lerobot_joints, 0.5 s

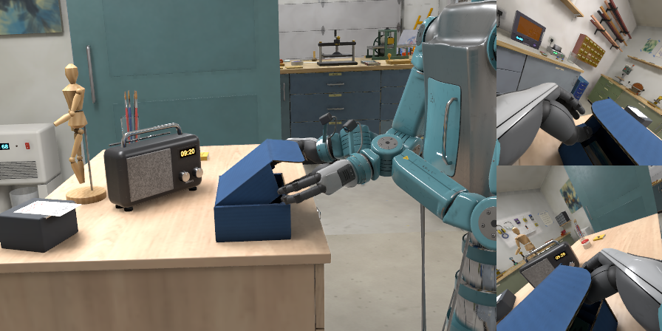R joints 18 11 -49 112 -54 -84 145, 512 -110 109, 91 26 -34, 28 -96 0, 1, tips 15 37 124, 21 54 125, 4 53 125. L joints 13 14 -52 118 -56 -86 144, 475 112 106, 89 -28 -35, -30 -95 0, 27, tips 15 -26 124, 21 -68 125, 4 -68 125. Torso joints 331. Base. Camera 550 1174 439, 0 -97 -25, -100 1 -4
{"right_j1.pos": 18.0, "right_j2.pos": 11.0, "right_j3.pos": -49.5, "right_j4.pos": 111.6, "right_j5.pos": -53.7, "right_j6.pos": -83.7, "right_j7.pos": 144.9, "right_grip.pos": 1, "right_thumb_x.pos": 15.3, "right_thumb_y.pos": 37.4, "right_thumb_z.pos": 123.9, "right_index_x.pos": 21.3, "right_index_y.pos": 53.5, "right_index_z.pos": 124.9, "right_middle_x.pos": 4.0, "right_middle_y.pos": 52.6, "right_middle_z.pos": 124.9, "left_j1.pos": 13.4, "left_j2.pos": 14.4, "left_j3.pos": -52.1, "left_j4.pos": 118.3, "left_j5.pos": -55.6, "left_j6.pos": -85.5, "left_j7.pos": 144.4, "left_grip.pos": 28, "left_thumb_x.pos": 14.7, "left_thumb_y.pos": -25.6, "left_thumb_z.pos": 124.3, "left_index_x.pos": 20.9, "left_index_y.pos": -67.9, "left_index_z.pos": 125.2, "left_middle_x.pos": 3.8, "left_middle_y.pos": -67.7, "left_middle_z.pos": 124.8, "t1.pos": 331.1, "forward.pos": 0.0, "left.pos": 0.0, "turn_left.pos": 0.0}

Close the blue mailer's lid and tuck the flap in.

{"right_j1.pos": 18.2, "right_j2.pos": 11.1, "right_j3.pos": -49.5, "right_j4.pos": 111.3, "right_j5.pos": -53.2, "right_j6.pos": -83.5, "right_j7.pos": 144.7, "right_grip.pos": 0, "right_thumb_x.pos": 15.2, "right_thumb_y.pos": 40.4, "right_thumb_z.pos": 123.0, "right_index_x.pos": 21.0, "right_index_y.pos": 51.7, "right_index_z.pos": 124.9, "right_middle_x.pos": 4.2, "right_middle_y.pos": 50.7, "right_middle_z.pos": 124.2, "left_j1.pos": 14.5, "left_j2.pos": 34.1, "left_j3.pos": -45.3, "left_j4.pos": 132.3, "left_j5.pos": -32.2, "left_j6.pos": -78.1, "left_j7.pos": 131.4, "left_grip.pos": 42, "left_thumb_x.pos": 14.7, "left_thumb_y.pos": -16.8, "left_thumb_z.pos": 124.3, "left_index_x.pos": 20.9, "left_index_y.pos": -76.5, "left_index_z.pos": 125.2, "left_middle_x.pos": 3.8, "left_middle_y.pos": -76.8, "left_middle_z.pos": 124.8, "t1.pos": 331.0, "forward.pos": 0.0, "left.pos": -0.1, "turn_left.pos": 0.0}
